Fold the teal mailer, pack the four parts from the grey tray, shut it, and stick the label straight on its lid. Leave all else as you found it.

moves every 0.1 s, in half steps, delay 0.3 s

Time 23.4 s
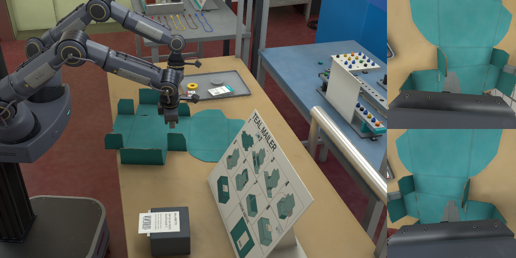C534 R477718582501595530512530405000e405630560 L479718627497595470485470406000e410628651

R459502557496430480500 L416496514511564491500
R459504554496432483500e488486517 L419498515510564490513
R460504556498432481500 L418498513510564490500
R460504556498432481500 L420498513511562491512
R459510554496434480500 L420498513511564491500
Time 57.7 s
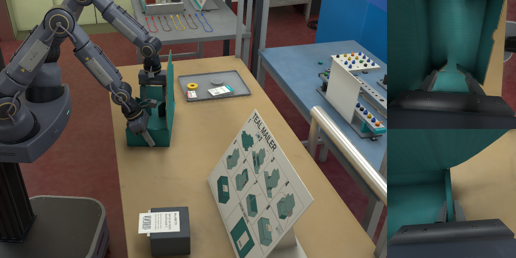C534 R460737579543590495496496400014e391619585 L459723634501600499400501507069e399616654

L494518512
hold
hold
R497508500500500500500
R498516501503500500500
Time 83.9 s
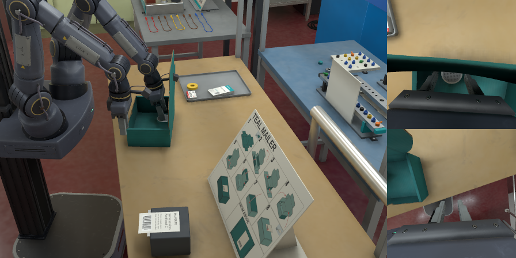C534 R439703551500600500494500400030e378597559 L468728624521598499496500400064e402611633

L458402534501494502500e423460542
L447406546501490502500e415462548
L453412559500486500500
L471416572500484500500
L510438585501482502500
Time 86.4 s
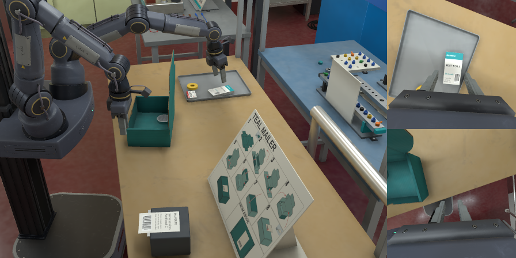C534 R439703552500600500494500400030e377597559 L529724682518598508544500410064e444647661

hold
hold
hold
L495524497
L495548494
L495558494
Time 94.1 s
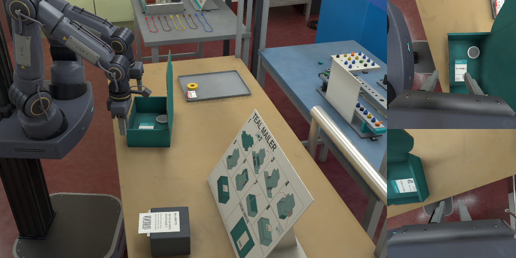C534 R439703551500600500494500400030e378597559 L439697608502598521599501486063e367612617

L427414549501520502500
L434416559501526502500
L459430580500536500500
L488444600500544500500
L510470588501540502500
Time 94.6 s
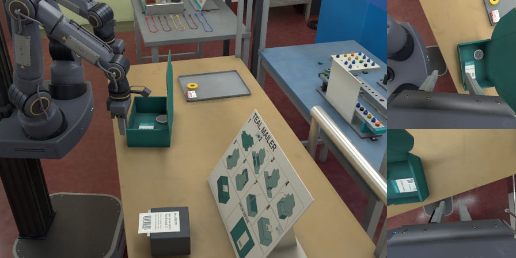C534 R439703551500600500494500400030e378597559 L420675619506598519595500470066e352597653

L516488564501530502500
L517498546503522500500
L517498543503520500500e558516587
L517498543503520500500e600534617
L525500552501526502500e622558633
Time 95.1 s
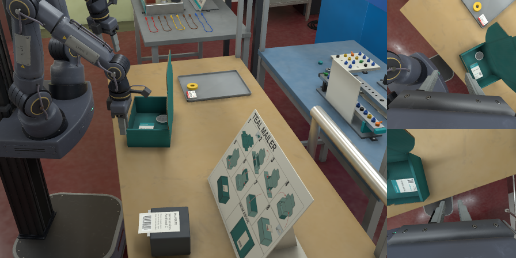C534 R439703552500600500494500400030e378597559 L420666639512598516581500441066e359596686

L538500575500536500500e590574626
L547502593499546498500e533570607
L552502605500550500500e502568594
L555508602502550499500e505572581
L567524592502548499500e516574570
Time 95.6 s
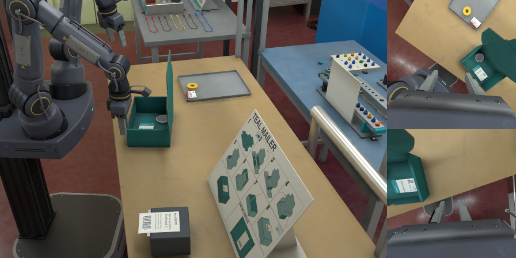C534 R439703552500600500494500400030e378597559 L426666651515598513566500425066e380608712

L576540577503542500500e525564552
L582558560503534500500e535554533
L585572541502524499500e545546520
L588580529502518499500e555546514
L586582523502516499500e562548509
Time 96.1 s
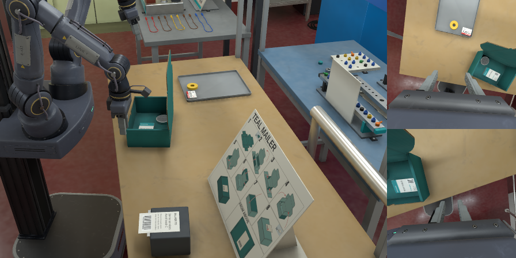C534 R439703552500600500494500400030e378597559 L445672678519598505525499403066e385630735

L585582519500514500500e562552506
L583582520500514500500e561558505
L586584520500514497500e564572502
L589584520500514497500e561576499
L586582520502514499500e558570492
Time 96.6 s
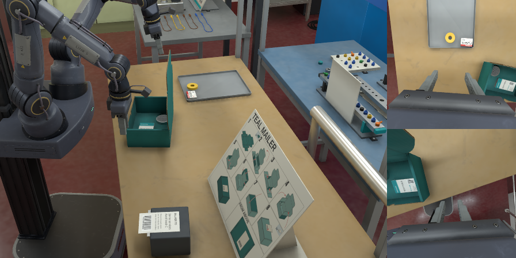C534 R439703552500600500494500400030e378597559 L468694686519598502510500401066e401644737

L586582520502514499500
L576576518500512497500
L564570515500510497500
L538558508
L517542502502504499500
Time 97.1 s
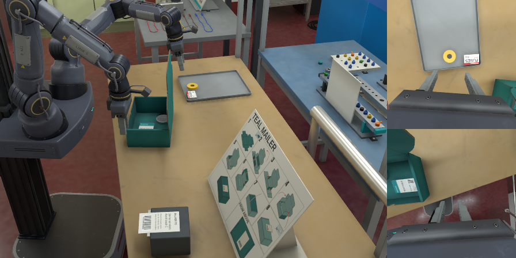C534 R439703552500600500494500400030e377597559 L491716692520598499498500400066e416662735

L504522499
hold
hold
hold
hold
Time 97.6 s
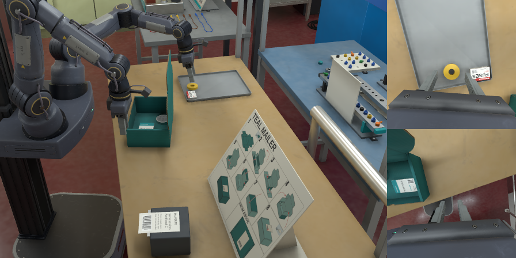C534 R439703552500600500494500400030e377597559 L498728693520598499493500400066e419668734

hold
L497496497
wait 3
L493524498500498500500
L490550498
L490558498499498498500
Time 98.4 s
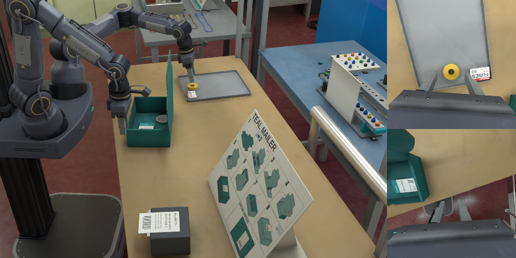C534 R439703552500600500494500400030e377597559 L498727693520598499493500400066e419668734

L496546498
L496528498
L499508498
hold
L499498498500500500478
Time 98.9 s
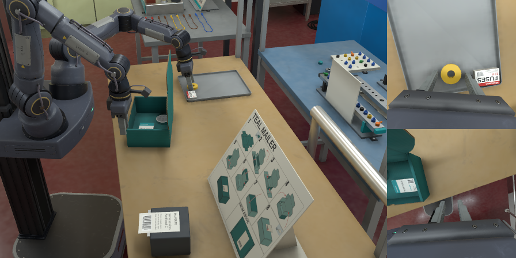C534 R439703552500600500494500400030e377597559 L497739693521598498495499400066e419673735

hold
hold
hold
hold
hold
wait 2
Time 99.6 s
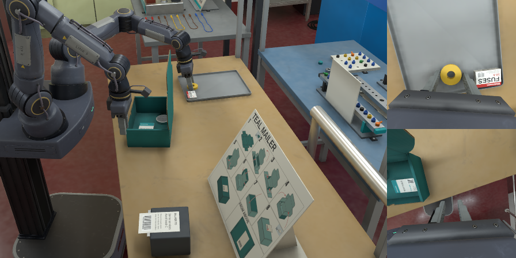C534 R439703552500600500494500400030e377597559 L497739693521598498495499400047e419673735

L497460500
L492422499503502500500
L472404494
L450412489e467450514
L425420487e455456521
L404426483
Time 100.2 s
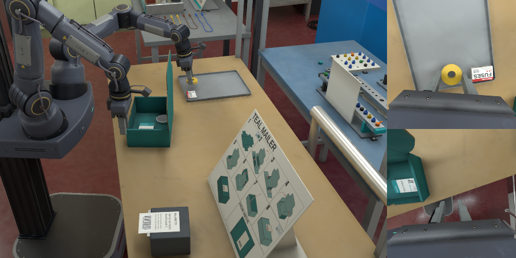C534 R439703552500600500494500400030e377597559 L496729693521598499494501400047e418669735

L395430482
L395434482
L397434481
L393432479498498501500e428452510
L393432479e428460507
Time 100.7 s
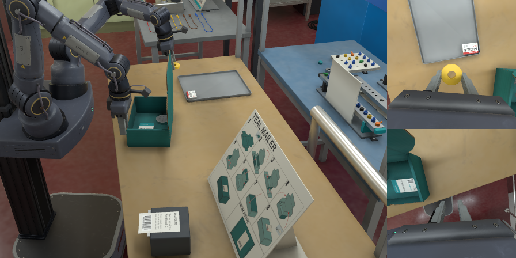C534 R439703552500600500494500400030e378597559 L474709689521598500494501400047e405655740

L394434475e433464503
L396442461e446466497
L397452447e462468492
L406468429e485462481
L412480414500498503500e506452469
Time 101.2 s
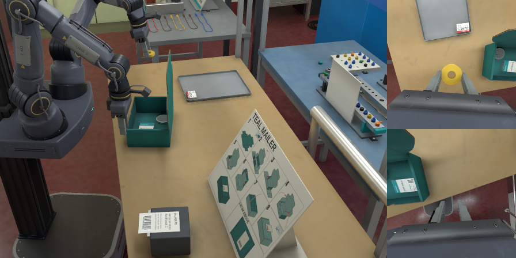C534 R439703552500600500494500400030e378597559 L444690681521598499495500400047e383641742

L420490402e519440454
L425498396500498500500e522424438
L439506390e516408415
L453512391498498501500e499398395
L481514423e485420409
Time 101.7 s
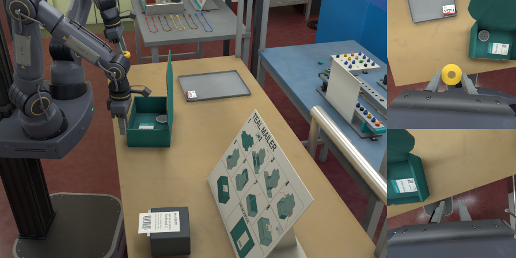C534 R439703552500600500494500400030e378597559 L423686660521598501496502400047e384626732

L502514455e474444431
L513516474e458452433
L515518477498500501500e418436396
L518510478497500500500e385436362
L521506475e390454347
